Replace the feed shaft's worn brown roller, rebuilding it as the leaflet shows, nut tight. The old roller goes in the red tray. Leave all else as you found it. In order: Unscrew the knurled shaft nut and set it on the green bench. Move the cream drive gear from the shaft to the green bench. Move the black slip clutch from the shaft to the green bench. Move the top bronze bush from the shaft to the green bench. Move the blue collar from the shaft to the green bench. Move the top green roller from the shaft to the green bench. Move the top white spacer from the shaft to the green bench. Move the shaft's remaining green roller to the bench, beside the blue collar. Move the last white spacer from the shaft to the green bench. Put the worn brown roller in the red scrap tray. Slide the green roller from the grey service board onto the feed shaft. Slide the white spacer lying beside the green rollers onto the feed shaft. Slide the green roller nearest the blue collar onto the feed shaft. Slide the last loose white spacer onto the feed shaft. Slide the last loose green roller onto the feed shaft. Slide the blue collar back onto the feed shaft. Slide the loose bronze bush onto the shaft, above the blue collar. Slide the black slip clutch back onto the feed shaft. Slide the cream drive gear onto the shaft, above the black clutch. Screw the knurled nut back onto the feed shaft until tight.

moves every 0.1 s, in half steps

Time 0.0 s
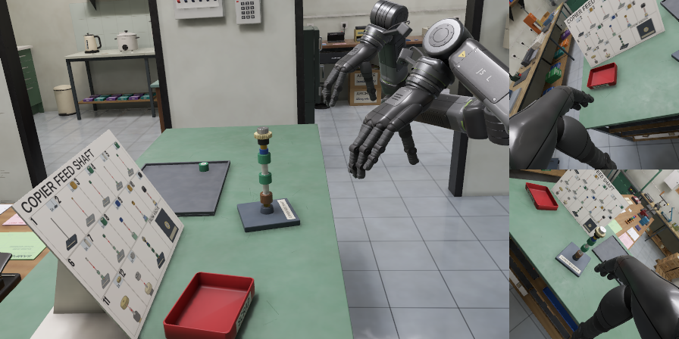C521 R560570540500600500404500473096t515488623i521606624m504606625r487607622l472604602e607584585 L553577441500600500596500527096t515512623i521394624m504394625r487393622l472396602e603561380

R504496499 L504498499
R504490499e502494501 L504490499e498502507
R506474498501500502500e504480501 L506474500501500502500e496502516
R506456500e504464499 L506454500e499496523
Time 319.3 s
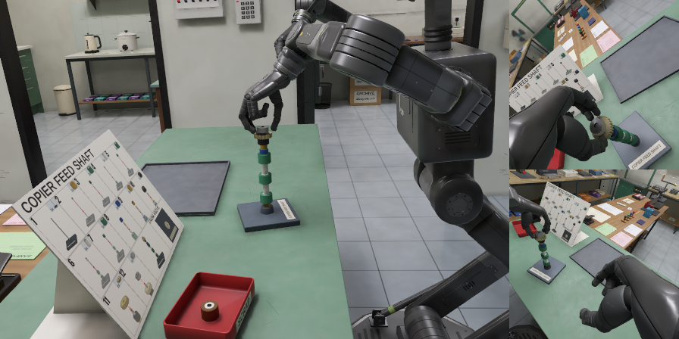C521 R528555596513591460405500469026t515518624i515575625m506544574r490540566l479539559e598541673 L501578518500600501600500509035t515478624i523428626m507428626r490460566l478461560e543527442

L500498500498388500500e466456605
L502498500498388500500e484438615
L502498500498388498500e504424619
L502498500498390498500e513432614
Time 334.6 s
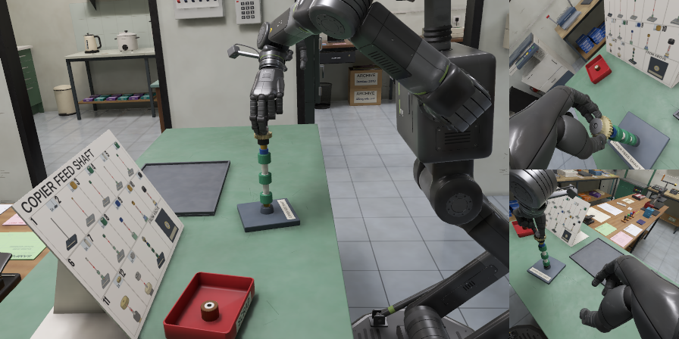C521 R527555597513591460405500469026t515518624i515575625m506544574r490540566l479539559e598541673 L501579519500600500525500597025t516474624i524434626m506433625r490460566l479461559e540511475

L502498498t499497500i500501500m501500500
Lt500501500i500501500m500501500
Lt500495499i499504499m500503499r500500499l500500499
Lt501490497i499507498m500506498r500500497l500500497
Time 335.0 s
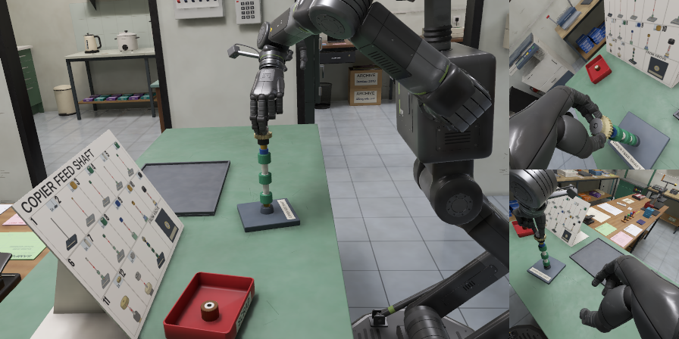C521 R527555597513591460405500469026t515518624i515575625m506544574r490540566l479539559e598541673 L501579519500600500525500597022t515471624i524435626m506434626r490460565l479461559e540511475

Lt501487496i499509497m500508497
L502498498500506500500i499508498r500500497l501500497
L502498498500522500500i499508498r500500497l501499498
L502498498500546500500l501499498
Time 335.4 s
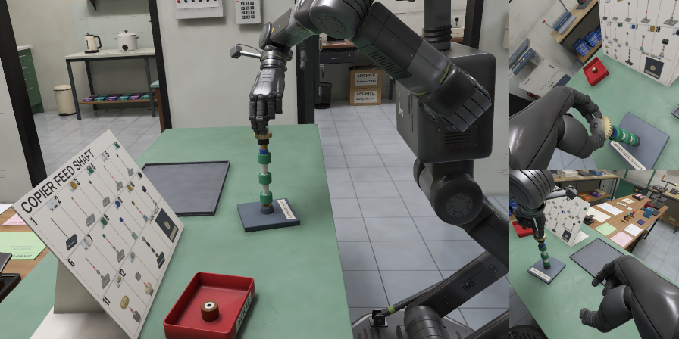C521 R527555597513591460405500469026t515518624i515575625m506544574r490540566l479539559e598541673 L501579519500600500534500594020t516470623i524436625m506435625r490460561l479460555e540511474

L502498498502574500500r500500497l500500498e516494446
L503498496502596500500l500500498
L503498496502610500500i498508498r500499497l500500498
L503498496500612500500e524524397
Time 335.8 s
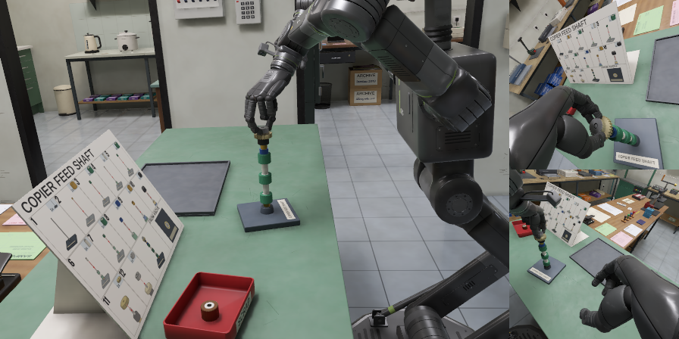C521 R528555597513591460405500469026t515518624i515575625m506544574r490540566l479539559e598541673 L501579518500600500583500556020t516470623i524436625m506435625r490459558l479460553e544511461

L502498498500612500500r500499498l500499498
L502498498500612500500e528546393
L503498496500612500500
L503498496500610500500r500499499l500499499e527560410
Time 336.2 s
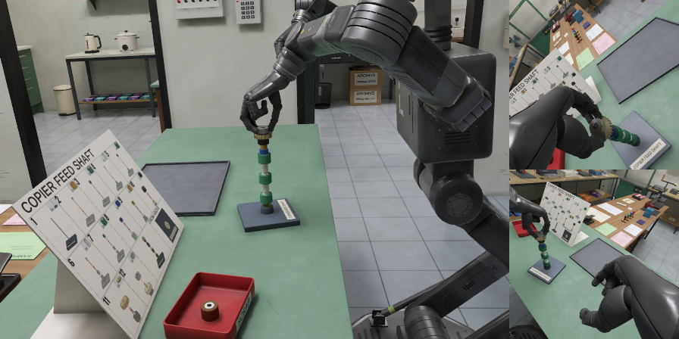C521 R527555596513591460405500469026t515518624i515575625m506544574r490540566l479539559e598542673 L501579518500600500599500484020t516471623i524436626m506435625r490459557l478459551e548519441

L501498496502606500500
L501500496502602500500
L500498498502600500500
L500498498500598500500e480580478
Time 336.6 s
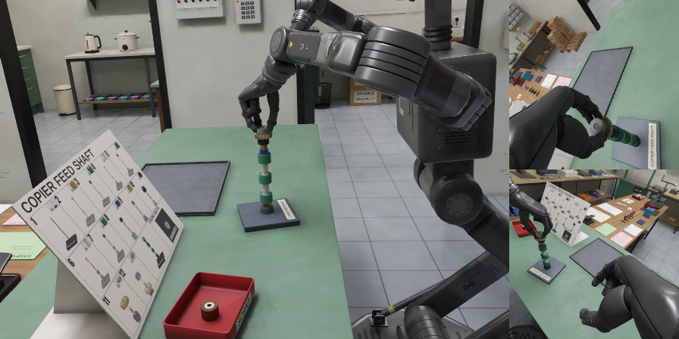C521 R528555596513591460405500469026t515518624i515575625m506544574r490540566l479539559e598541673 L501579518500600500567500426020t516471624i524436626m506435625r490458556l478458551e551532429

L500498498500600500500e463598493
L499500496500608500500
L498500498500612500500
L500498498500612500500
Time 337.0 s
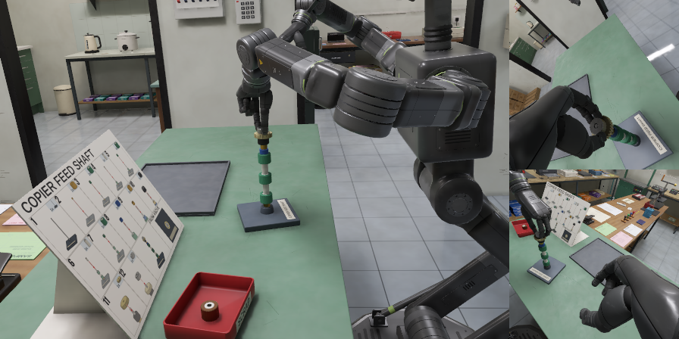C521 R528555597513591460405500469026t515518624i515575625m506544574r490540566l479539559e598541673 L501579518500600500503500400020t517471623i524436626m506436625r490458556l478458551e543547431

L500498498500596500500t498488497r499499499
L500500498500574500500
L500498498500544500500
L500498498498520500500
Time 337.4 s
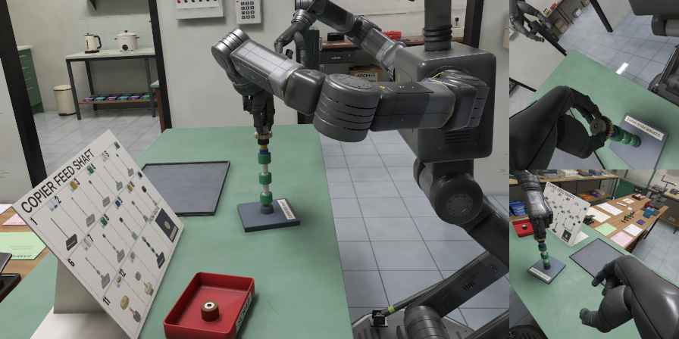C521 R527555597513591460405500469026t515518624i515575625m506544574r490540566l479539559e598541673 L501579518500600501460501408020t516471624i524436626m506435625r490457556l478458550e536551439

L500498498498506500500e497490507
hold
hold
hold
Lt499492498i499505499m500504499
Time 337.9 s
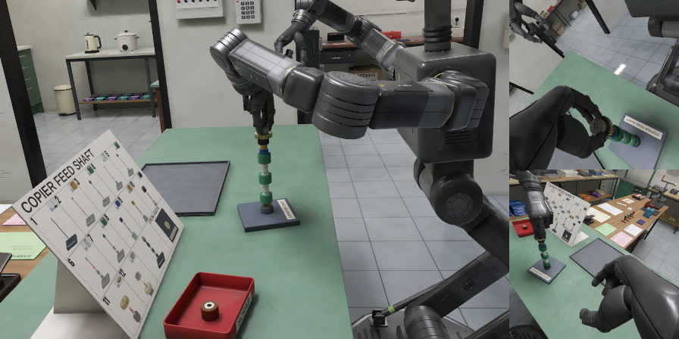C521 R527555597513591460405500469026t515518624i515575625m506544574r490540566l479539559e598542673 L501579518500600500459500409020t516471624i524436626m506435625r490457556l478458550e535550440

Lt500498500i500501500m500501500
Lt500501500i500499500m500499500
Lt500501500i500499500m500499500
Lt500502500i500498500m500498500
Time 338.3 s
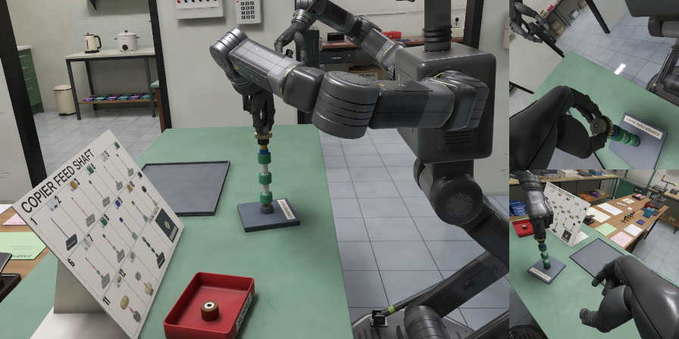C521 R527555596513591460405500469026t515518624i515575625m506544574r490540566l479539559e598541673 L501579518500600500459500409024t516472624i524434626m506433626r490457556l478458550e535549440

Lt500503500i500498500m500498500
Lt499505500i500493499m500495499r500501502l500501501
Li499493499r500502506l501502505
Li499495499m500497500r500501504l500501504
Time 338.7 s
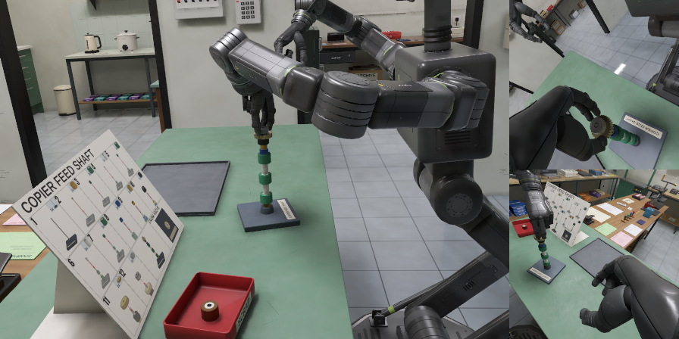C521 R527555596513591460405500469026t515518624i515575625m506544574r490540566l479539559e598541673 L501579518500600500459500409034t516477624i524427625m506429625r490459559l478460553e535549440

Li499500500r501503504l501502504
L502498498500494500500t500501500i500502500r500501505l501501504
L502498498500476500500l501501504
L502498498500450500500r500499503
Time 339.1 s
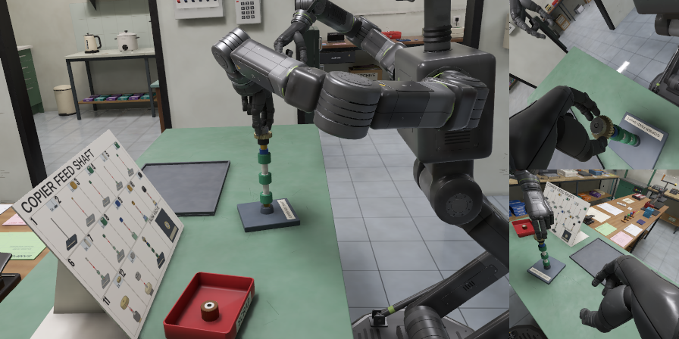C521 R527555597513591460405500469026t515518624i515575625m506544574r490540566l479539559e598542673 L501579518500600500468500405034t515478624i523428625m506428625r490460565l479461558e536549439

L505498497500418500500r500500502l500500502
L505498497500396502500r500500501e554476441
L504498499502388502500e556456450
L504496501502390502500
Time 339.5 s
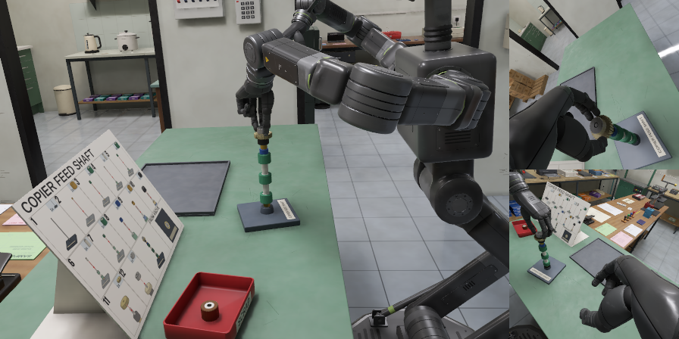C521 R528555596513591460405500469026t515518624i515575625m506544574r490540566l479539559e598541673 L501579518500600499534500406035t515478624i523428625m506428625r490460566l479461560e545545430

L504498501502396500500
L502498500502396500500e515452505
L502498500502396500500
L502498502500394500500
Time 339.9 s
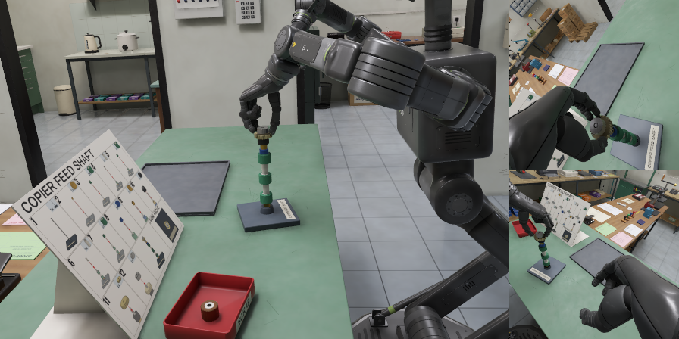C521 R527555596513591460405500469026t515518624i515575625m506544574r490540566l479539559e598541673 L501579518500600500581500441035t515478624i523428625m506428625r490460566l479461560e549536429

L502498502500388500500e476436565
L500498502500384500500
L500498500500378500500e466432602
L500498500500378500500e470434614
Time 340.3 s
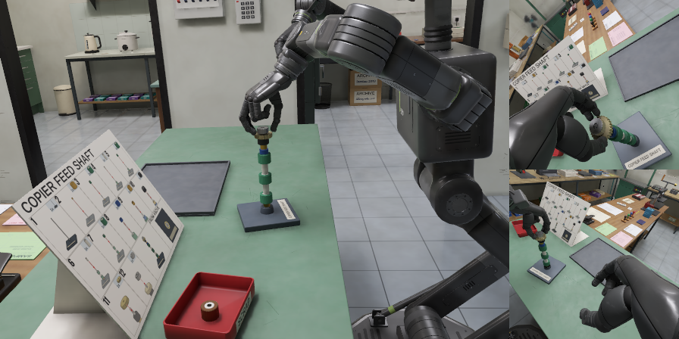C521 R527555596513591460405500469026t515518624i515575625m506544574r490540566l479539559e598541673 L501579518500600501597500523035t515478624i523428625m506428625r490460566l479461560e543524443

L500498500498378500500
L502498500498376498500e479452620
L502500500498376498500e495448623
L500498500498376498500e506450619
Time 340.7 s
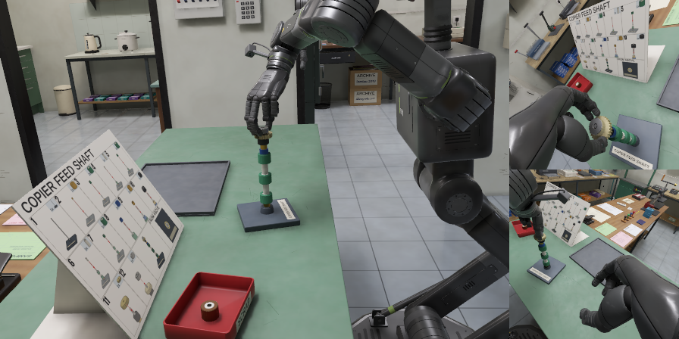C521 R527555597513591460405500469026t515518624i515575625m506544574r490540566l479539559e598541673 L501579518500600500550500587035t515478624i523428625m506428625r490460566l479461560e540514466

L502498498498388500500e507466603
L502496498500410500500
L500496498500440500500
L501498496500470500500e496504520
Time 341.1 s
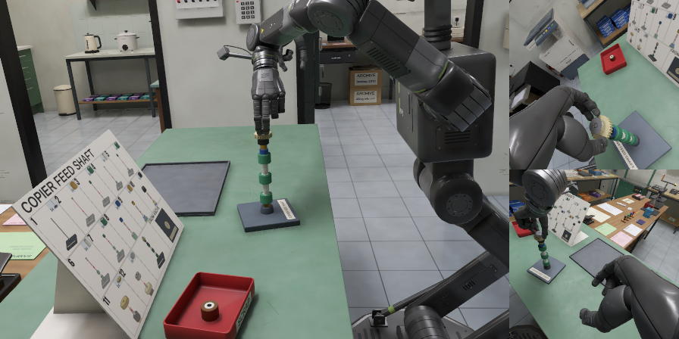C521 R527555597513591460405500469026t515518624i515575625m506544574r490540566l479539559e598541673 L501579519500600500497500600035t515478624i523428625m506428625r490460566l479461560e540510480

L501500496500490500500
hold
hold
L504496499t500499500m500502500
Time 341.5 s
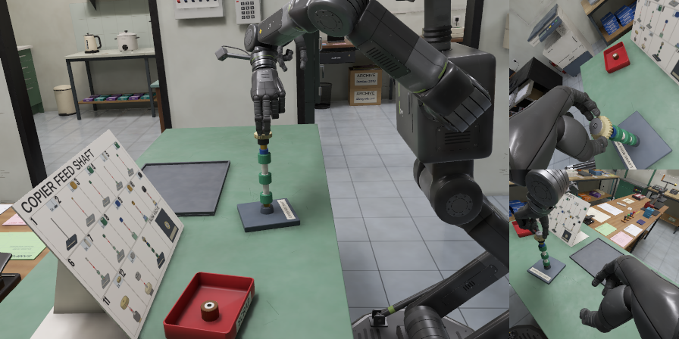C521 R527555597513591460405500469026t515518624i515575625m506544574r490540566l479539559e598541673 L501579518500600500496500600035t515478624i523428625m506428625r490460566l479461560e540510481

Lt500494500i500506500m500507500
Lt500489501i500511501m500501500
Lt500498500i500501500m500502499
Lt500493498i500502499m500505498r500500498l500500498
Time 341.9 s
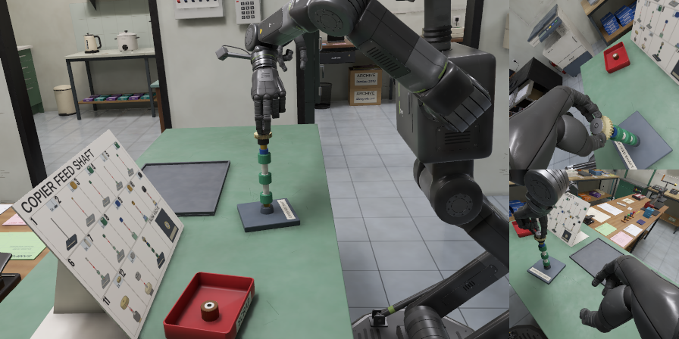C521 R527555597513591460405500469026t515518624i515575625m506544574r490540566l479539559e598541673 L501579518500600500496500600025t515472625i524433626m506431625r490460566l479461560e540510481

Lt500493497i499502498r500500497
Lt501489498i499506499m500508499l501500497
Lt501489498i499507499r500499497
Lt501488497m500507498l501499498
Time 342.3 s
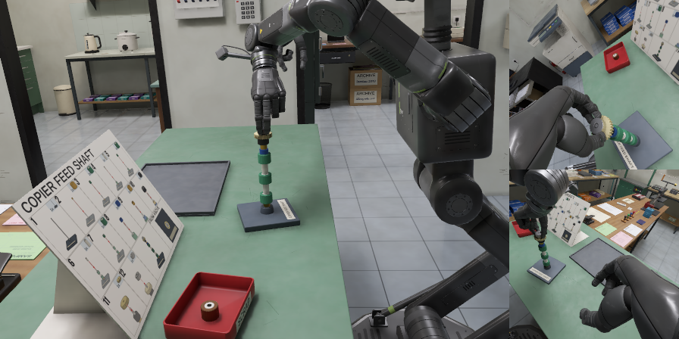C521 R527555597513591460405500469026t515518624i515575625m506544574r490540566l479539559e598541673 L501579518500600500496500600021t516470624i523434625m506435625r490460562l479461557e540510481

Lt501487496m500507497r500499498l500499498
Lt501485496i499507498m500508497r500499498
Lt501485495i499508498r500499497l500499498
Lt501484495m499509497
L502498498500508500500t501482495r500499498l500499498
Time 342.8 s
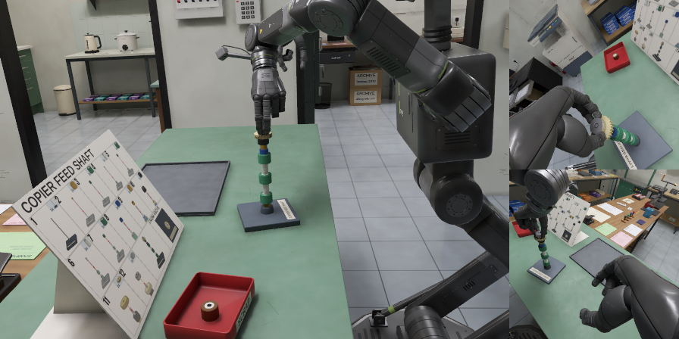C521 R527555597513591460405500469026t515518624i515575625m506544574r490540566l479539559e598541673 L501579518500600500496500600020t516470624i523435625m506435625r490458559l479459554e540510481

L502498498500522500500t501482494i499509497m499510496r500499498
L502498498500542500500t501481493i499510497l500500498
L500498498502562500500t501480493m500511496l500500499
L500498498502574500500
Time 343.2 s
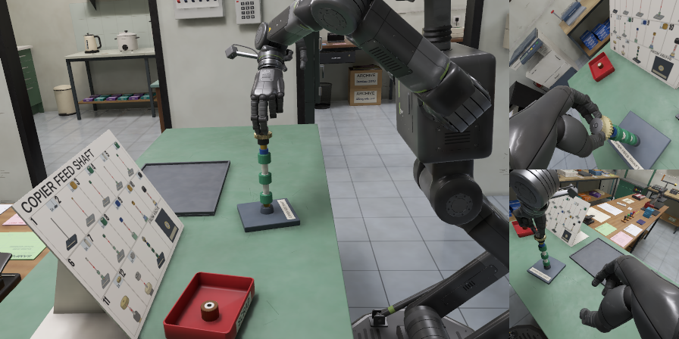C521 R527555597513591460405500469026t515518624i515575625m506544574r490540566l479539559e598541673 L501579519500600500526500596019t515469624i524435625m506435625r490457557l478459552e541509477

L500498498500578500500
L500498498500578500500r499499499l500499499
L500498498500578500500
L500498498502578500500
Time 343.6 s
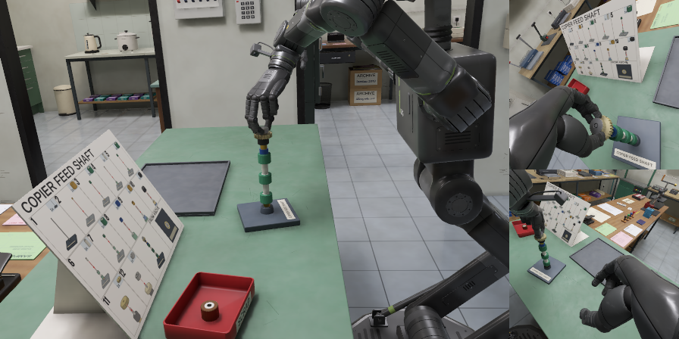C521 R528555597513591460405500469026t515518624i515575625m506544574r490540566l479539559e598542673 L501579518500600500571500570019t515470624i524435625m506435625r490457556l478458551e544509466

L500498498502578500500
L500498498500578500500
L500498500500578500500t502478492i498511496m500512495
L500498500500578500500t502479493i499510497m500511496
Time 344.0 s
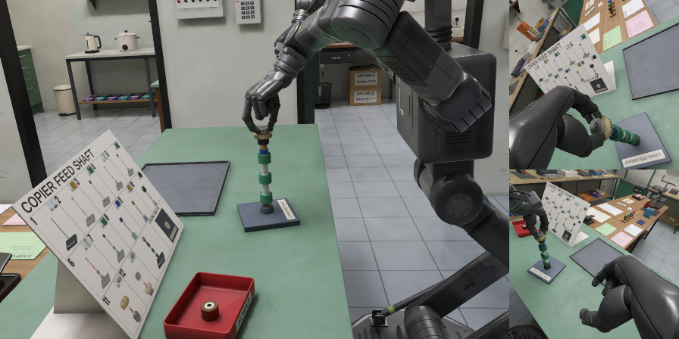C521 R528555596513591460405500469026t515518624i515575625m506544574r490540566l479539559e598542673 L501579518500600499595500532019t515470624i524435625m506435625r489457556l478458551e546513452

L500498500502578500500
L500498498502580500500t502476491i499511497m500513495
L502498500500578500500t502477492i498510497m500512495
L502498500500578500500t502479492i498509497m500511495r500500499
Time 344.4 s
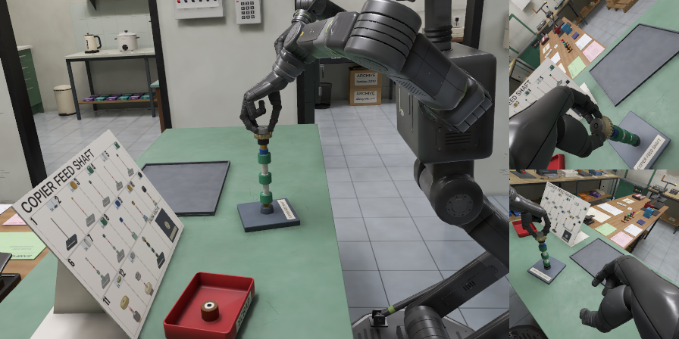C521 R528555596513591460405500469026t515518624i515575625m506544574r490540566l479539559e598542673 L501579518500600500598500480019t515470624i524436625m506436625r489457556l478458551e549523437

L502498500500578500500
L502498500500578500500
L502498500500578500500
L502498500500580500500
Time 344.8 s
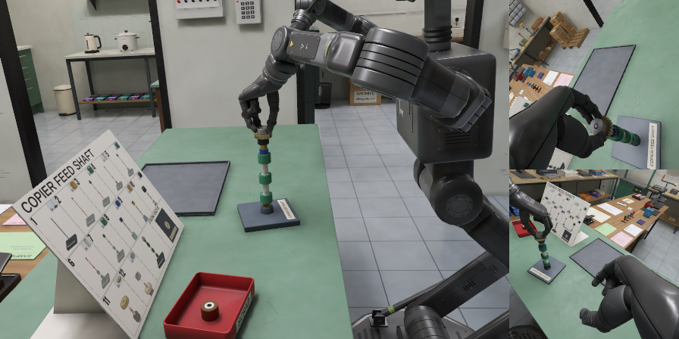C521 R527555596513591460405500469026t515518624i515575625m506544574r490540566l479539559e598542673 L501579518500600499571499429019t517470624i523435625m506436624r490457556l478458551e550532430

L502498500500580500500t501477492i499510497
L502498500500490500500t499475491i499511496
hold
Lt496475491i499511497
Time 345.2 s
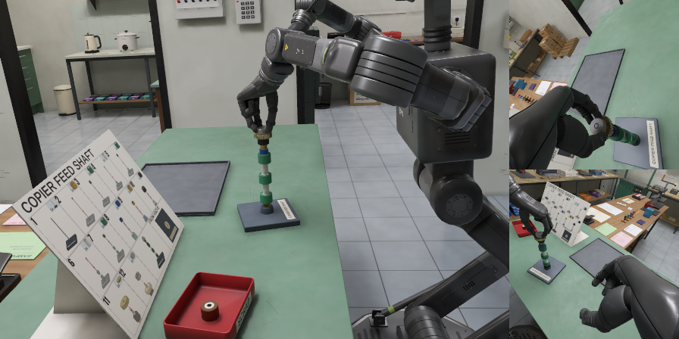C521 R527555596513591460405500469026t515518624i515575625m506544574r490540566l479539559e598542673 L501579518500600499568499427019t516470624i524436625m506436624r490457556l478458551e550535429

hold
L502498500500500500500
Lt500480494i498508498m500510497
Lt500492498i499503499m500504499
Lt500501500i500499500m500499500
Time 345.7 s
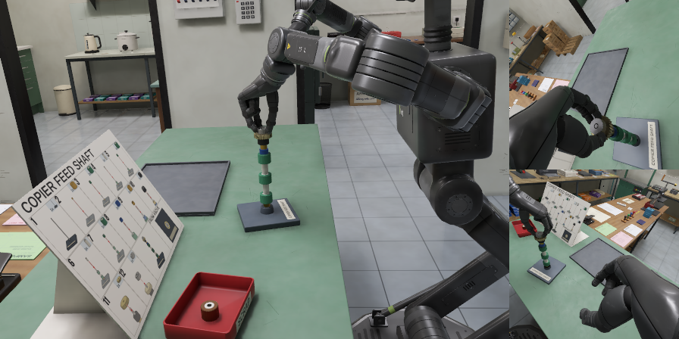C521 R527555596513591460405500469026t515518624i515575625m506544574r490540566l479539559e598542673 L501579518500600499569500428021t516471624i524435625m506435625r490457556l478458551e550534429

hold
Lt500501500i500498500m500498500
Lt500501500i500498500m500498500
Lt500505500i500495500m500495500r500501501l500500501
Lt500506500m500494500r500502504l501502503
Lt500504500m500496500r500501503l501503504
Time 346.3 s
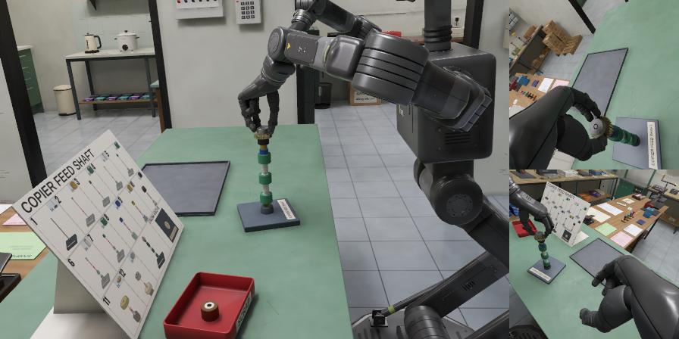C521 R527555596513591460405500469026t515518624i515575625m506544574r490540566l479539559e598542673 L501579518500600499569499428033t515477624i524429625m506429625r490458558l478459553e550534429

Lr500501506l500501503
Ll500500502
hold
Lr500500502l501500502
Lr500500502
Lr500500502l500500502
